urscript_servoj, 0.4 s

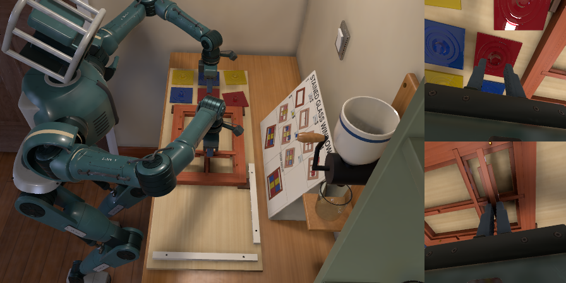R joints 106 24 -102 93 -74 81 -113, 464 -54 91, 0 6 -100, 0 -100 -6, 7. L joints 114 57 -116 102 101 -82 41, 459 301 66, 0 0 -100, 0 -100 0, 32. Torso joints 252. Base. Camera 438 -934 1118, 2 67 -74, 100 1 4
servoj([1.8579, 0.4106, -1.7840, 1.6283, -1.2888, 1.4103, -1.9674]) # right
rq_move(239) # right
servoj([1.9837, 1.0010, -2.0246, 1.7743, 1.7655, -1.4304, 0.7091]) # left
rq_move(180) # left
set_torso([0.252])
set_base([0.000, 0.000, 0.0000])

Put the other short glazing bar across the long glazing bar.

servoj([1.8223, 0.1242, -1.7507, 1.3768, -1.2639, 1.3939, -1.9272]) # right
rq_move(255) # right
servoj([1.9830, 1.0016, -2.0247, 1.7743, 1.7656, -1.4295, 0.7086]) # left
set_base([0.000, 0.000, 0.0001])
